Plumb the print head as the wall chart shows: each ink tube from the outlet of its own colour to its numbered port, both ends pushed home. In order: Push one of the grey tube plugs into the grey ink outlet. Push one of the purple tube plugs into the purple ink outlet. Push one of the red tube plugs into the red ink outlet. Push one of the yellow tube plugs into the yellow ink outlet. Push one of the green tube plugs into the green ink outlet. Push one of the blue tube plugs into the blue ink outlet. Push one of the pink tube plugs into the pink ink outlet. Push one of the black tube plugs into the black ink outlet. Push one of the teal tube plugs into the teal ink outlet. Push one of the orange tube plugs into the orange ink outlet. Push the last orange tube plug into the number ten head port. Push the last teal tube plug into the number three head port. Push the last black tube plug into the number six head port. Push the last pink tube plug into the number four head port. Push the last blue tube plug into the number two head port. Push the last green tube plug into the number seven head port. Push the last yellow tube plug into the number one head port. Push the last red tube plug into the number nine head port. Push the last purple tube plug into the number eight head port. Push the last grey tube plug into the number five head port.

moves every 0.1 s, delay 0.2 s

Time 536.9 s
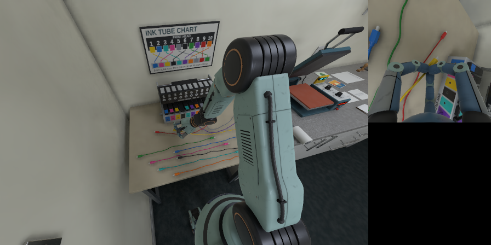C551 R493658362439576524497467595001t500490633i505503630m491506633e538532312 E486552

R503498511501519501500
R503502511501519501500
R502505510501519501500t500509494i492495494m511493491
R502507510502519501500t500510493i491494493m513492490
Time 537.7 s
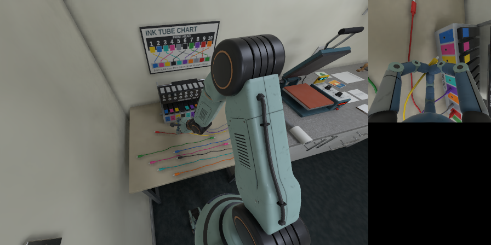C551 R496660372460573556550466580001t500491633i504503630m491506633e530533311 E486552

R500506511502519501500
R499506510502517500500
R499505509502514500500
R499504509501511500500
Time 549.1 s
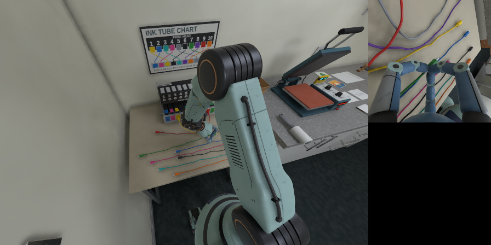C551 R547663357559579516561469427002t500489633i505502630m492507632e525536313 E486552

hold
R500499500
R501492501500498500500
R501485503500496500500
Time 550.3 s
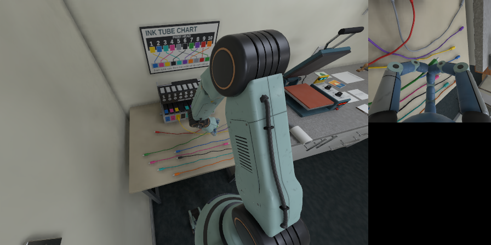C551 R551656367549578540585468458002t500489633i505502630m493507631e532529308 E486552

R506502514501482499500t500506496i497499498m505494496
R506503514501482500500t500507495i495498497m507493495
R507503514501482500500t500506496i496498498m505494496
R507503513501482500500t500507495i495498497m507493495
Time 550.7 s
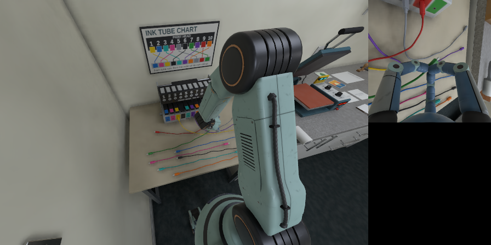C551 R553657373536577553593468483001t500489633i505502630m493507632e537529309 E486552

R506503514501482500500t500506496i496498498m505494496
R506504514501482500500t500507495i496498497m506493495
R506505514501481500500t500508494i494497495m508493494
R506505514501481500500t500509494i493497495m509492493
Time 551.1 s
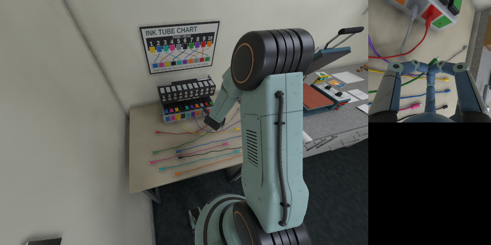C551 R555658379523576561594467505001t500489633i505502631m493507632e543530311 E486552

R506505514501482500500t500510493i492496493m510491492
R505504514501482500500t500512492i490495492m511490490
R505505513501481500500t500511492i492496493m510491491
R504505513501482501500i490495492m511490490
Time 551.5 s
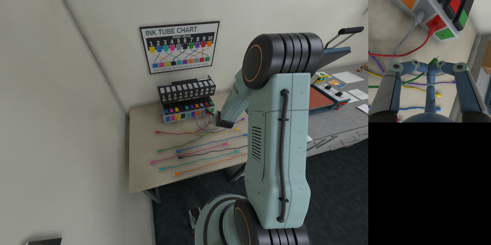C551 R557660385506575566589467530001t500490633i504502630m493507632e551533315 E486552

R503505513501483501500t500512491i489494491m513489489
R502505513501484500500t500511492i490495492m511490490
R500505513500487500500t500513491i489494491m513489489
R499505513500489500500t500510493i493497494m509491493
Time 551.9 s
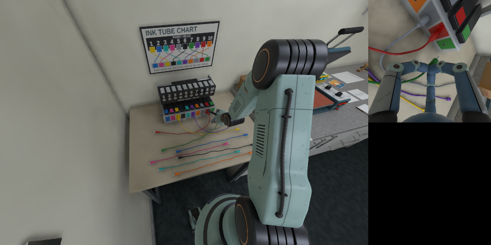C551 R558663392487574566578466553000t500490634i504502631m494507632e558536318 E486552

R499504513501493500500
R498504512i492496494
R498502508500499500500
R499501503t500507496i496498497m505493496
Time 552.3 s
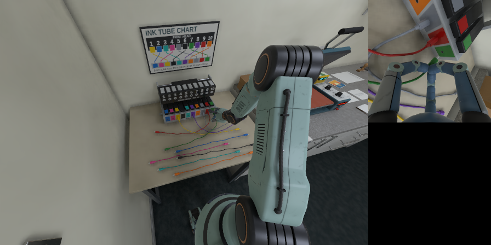C551 R557664397482574565573466559000t500490634i504502631m494507632e560540321 E486552

Rt500508494i494497495m507492494
R500500500t500507495i496498496m505493495
hold
hold
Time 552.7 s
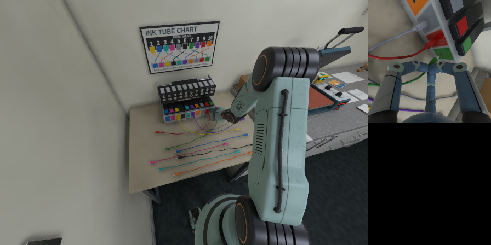C551 R557665398482574564573466560000t500490634i505502631m494507632e560541322 E486552

R498500501499504500500i495498497
R497500502499508500500
R497500502499506500500
R499500503
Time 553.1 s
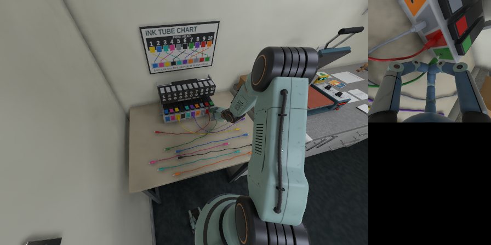C551 R556665398486575565577467555001t500490634i505502631m494507632e559540322 E486552

R499500505
R499500506
R498500507
R498500507
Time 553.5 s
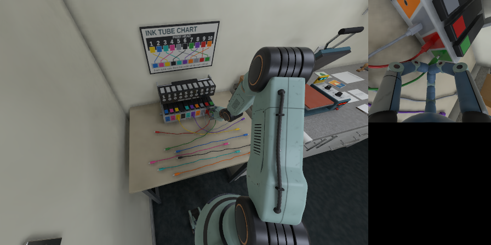C551 R556665400487575565577467554001t500490634i505502631m494507632e558541322 E486552

R498500509t500508494i494497495m507492494
R497500510t500510493i493496494m509491493
R497500511501500500500t500511493i491496493m510491492
R497500512t500512492i490495492m511490491
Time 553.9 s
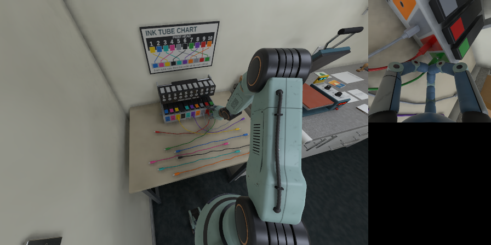C551 R555665402487576564577467555001t500489634i504502631m494507632e557542323 E486552

R498500510t500513491i489495491m512489489
Rt500514491m513489489
R499500505
R500500501
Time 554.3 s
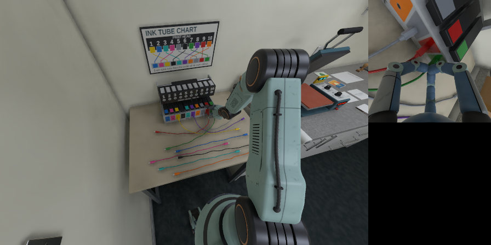C551 R555665404487576564577467555000t500489633i504501631m494507632e557542324 E486552

R500500499
R501500498
R501500498i489494490m513488488
Rt500510493i492496493m509490492
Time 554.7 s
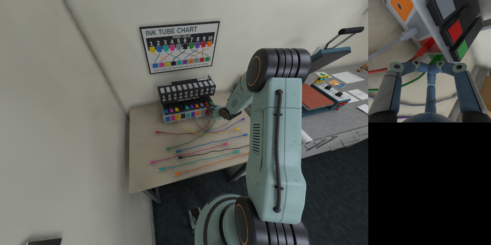C551 R555665402487575565577467554000t500491634i504502631m495508632e557542323 E486552

R500500499t500508494i494497495m506492494
Rt500507495i495498496m504493496
hold
hold
Rt500506496i495498497m504494496
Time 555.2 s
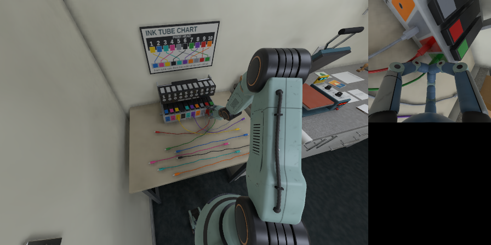C551 R555665402487575565577467554000t500491633i505502631m495507632e557541323 E486552

Rt500501498i500501499m499497499
Rt500496499i505504501m494500500
Rt500494499i507505501m492501501
hold
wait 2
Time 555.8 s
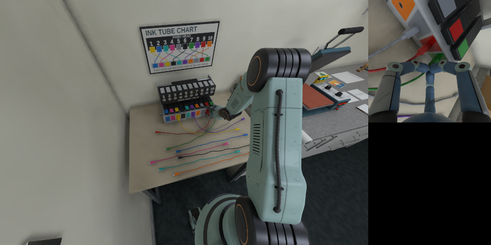C551 R555665402487575565577467554010t500486632i511506632m489507633e557541322 E486552

Rt500498501
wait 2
R501493496t500496500i502502500m498501499
R501485491t500492500i505503500m495503499
R497480484500498500500t500492500i505503500m495503500
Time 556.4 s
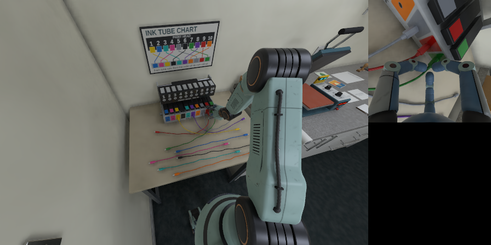C551 R555664402487575565577467554013t500485633i513507632m487508633e557540322 E486552

R492479478500494500500t500496500i505503500m495503500
R486484476499489500500
R482491476499485500500
R481497477499482500500
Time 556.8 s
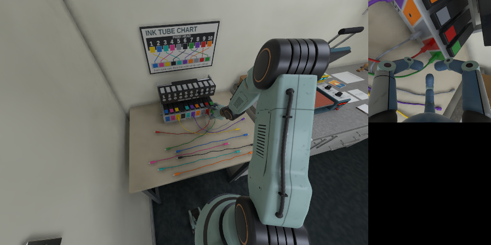C551 R552655393481575563572467561027t500477633i518511632m482511632e557532314 E486552

R480499478499481500500
R480500478499481500500
R480501478499482500500
R480502478499481500500
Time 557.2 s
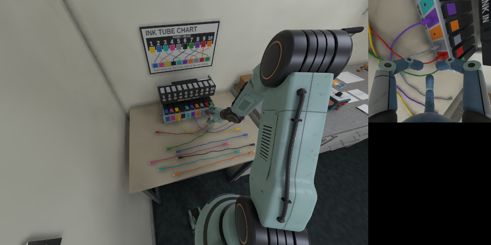C551 R544654384467576557555467576028t500478633i519511632m481511632e557529311 E486552

R479501479499481500500
R480501479499482500500
R480502479499482500500
R480503479499481500500
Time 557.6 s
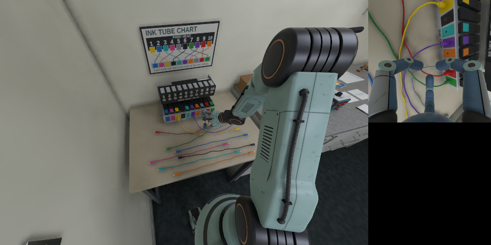C551 R534655374454577545532467589029t500478633i519511632m481511632e557529310 E486552

R480503479499481500500
R479502479499482500500
R480502479499482500500
R480502478500481500500
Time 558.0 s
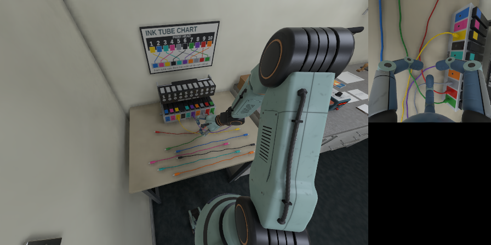C551 R525656364444577530506468595029t500478633i519511632m481511632e555529311 E486552

R480503479500482499500
R480503479499482499500
R480503479499481500500
R480504479500481500500
